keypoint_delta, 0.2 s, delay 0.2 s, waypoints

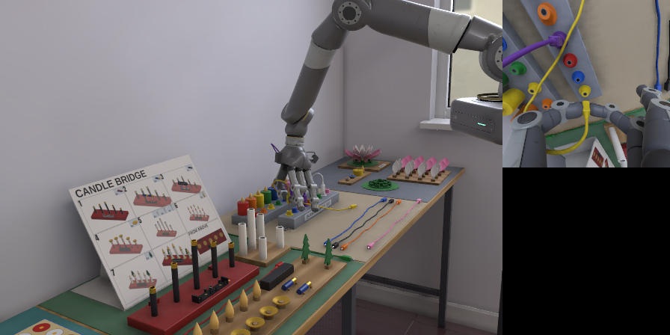R 101 485 1561, -13 98 -15, 52 -6 -85, 5, tips 0 -16 157, 30 96 176, 0 13 159, -30 107 171. Base. Camera 570, -1 23 97, 100 4 0

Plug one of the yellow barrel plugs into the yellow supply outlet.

R500504500503500495498501504t500518488i500500500m500470479r500501499 B500500500
